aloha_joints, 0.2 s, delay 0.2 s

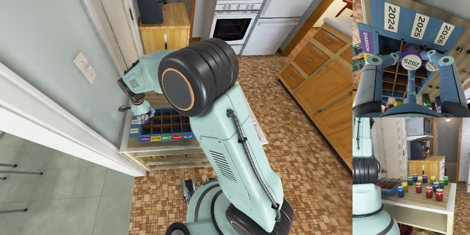R joints -40 35 89 -6 50 59, 412 360 108, 0 1 -100, 96 -27 0, 41, tips 0 -28 146, 25 15 146, -24 15 146. Torso joints 278. Base. Head -4 58. Camera 42 205 684, 53 -4 -85, -7 -100 0
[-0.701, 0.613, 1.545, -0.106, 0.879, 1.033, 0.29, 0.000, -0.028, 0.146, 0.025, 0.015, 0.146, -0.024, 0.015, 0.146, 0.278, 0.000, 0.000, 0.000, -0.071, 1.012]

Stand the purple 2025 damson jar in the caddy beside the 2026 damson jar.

[-0.698, 0.631, 1.554, -0.108, 0.852, 1.033, 0.19, 0.000, -0.022, 0.144, 0.017, 0.011, 0.143, -0.017, 0.011, 0.143, 0.278, 0.000, 0.000, 0.000, -0.073, 1.010]
